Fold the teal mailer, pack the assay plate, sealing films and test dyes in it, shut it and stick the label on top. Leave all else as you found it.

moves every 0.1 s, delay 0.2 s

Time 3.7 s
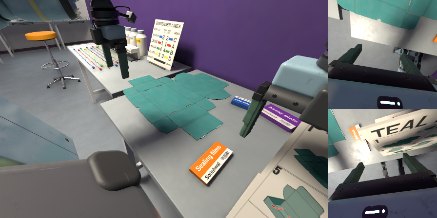C537 R545544281500600501562500422110e583506216 L462543359500600500562500421110e396506323 E552537

hold
R500498500 L500498500
R500494500e501502503 L500494500e499497501
R499489499e501502504 L499489500e499493502
R499484500e500497504 L500484500e499488502
R500480500e498492503 L500480499e499484501
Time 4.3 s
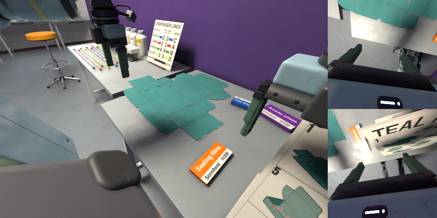C537 R545543281500600501562500422110e584509217 L462542360500600501562500421110e396507324 E552537

R500476500e497488503 L500476500e500481500
R499475500e497487503 L500476500e500480499
R500478500500500499500e497487502 L500478500e499480499
R500480500e498486501 L500480500e499481499
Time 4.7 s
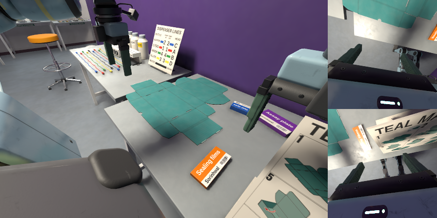C537 R547542282500600501562500422110e584512220 L464541361500600501562500421110e399507325 E552537

R500481500e498486500 L500480500501500499500e499481499
R500479500e498485500 L500480500e499481499
R500480500e498485500 L500480500500500500500e500480500
R500480500e498484500 L500480500e501479500
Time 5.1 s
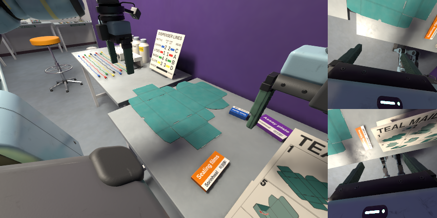C537 R548541283501600501562500421110e585515222 L466540362501600501562500421110e400508326 E552537

R500479501501500500500e497483500 L500479500e500479499
R500479500e497484500 L500479500e500480499
R500481499e497485500 L500481500e500481499
R500482500e497485500 L500482500e499482499
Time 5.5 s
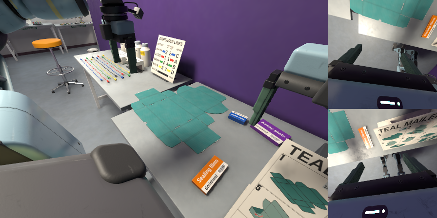C537 R550541285501600502562501422110e586517223 L468540364501600501562500421110e402508328 E552537

R500482501e497484500 L500482500e499481499
R499481500e496484500 L500481500e499480499
R499480500e496484500 L500480500e499479499
R500480500e496483499 L500479500e499477498
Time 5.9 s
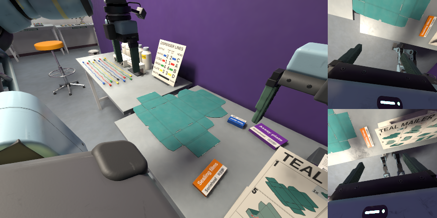C537 R552542287501600502562501421110e586519225 L470541365501600501562500421110e404508329 E552537

R500481500e496483499 L500481500e498478498
R500481500e495483499 L500481500e498478498
R500481500e495484499 L500481500e498477498
R500483500e494485498 L500483500e499476498
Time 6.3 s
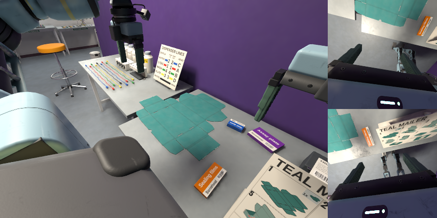C537 R555543289501600501562501422110e588522227 L473542368501600501562500421110e407509331 E552537

R500487500e494487498 L500487501e499477499
R501493501e495493499 L501492501e500483500
R501499501499500501500 L501498501
R502503501 L501502501499500501500
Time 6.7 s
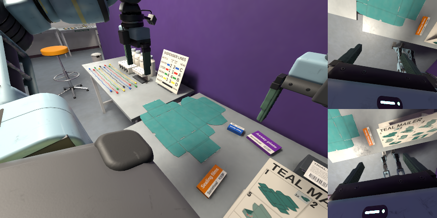C537 R560547293501600502562501421110e590526230 L478546372501600501562500421110e412509334 E552537

hold
hold
R499498499
hold
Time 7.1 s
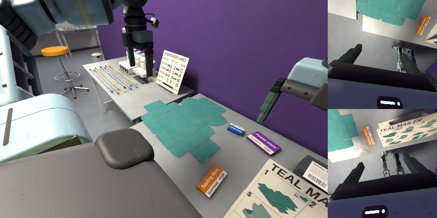C537 R561549294500600500562500421110e590527230 L478547372499600500562500421110e413508335 E552537

B500501500
B501503500
B501505500
B501508500
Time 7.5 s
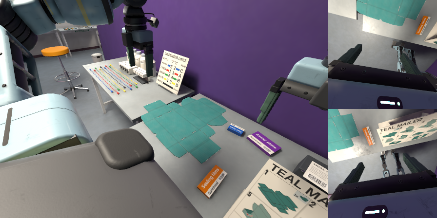C537 R561548294500600501562501421110e590527231 L478547372500600500562500421110e413508335 E552537

B502511499
B502514499
B503516500
B503518500
